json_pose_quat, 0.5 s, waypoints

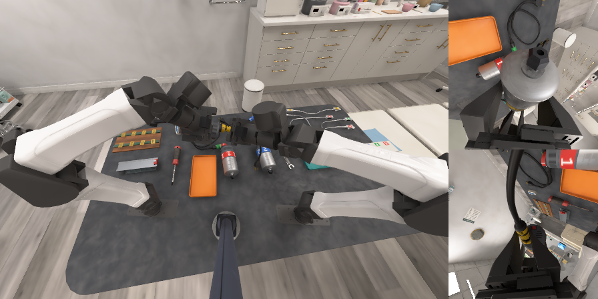R 287 -16 230, 56 71 -42, -72 17 -67, 21. L 285 120 242, 49 -30 -82, 83 -13 55, 65. Camera -87 3 635, 58 3 -81, 5 -100 0
{"right": {"position": [0.287, -0.016, 0.230], "rotation": [0.538, -0.645, 0.543, 0.019], "gripper": 0.021}, "left": {"position": [0.285, 0.120, 0.242], "rotation": [0.284, 0.746, 0.594, 0.105], "gripper": 0.065}}

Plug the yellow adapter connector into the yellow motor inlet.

{"right": {"position": [0.287, -0.015, 0.230], "rotation": [0.535, -0.646, 0.544, 0.018], "gripper": 0.011}, "left": {"position": [0.285, 0.121, 0.242], "rotation": [0.284, 0.744, 0.595, 0.106], "gripper": 0.055}}
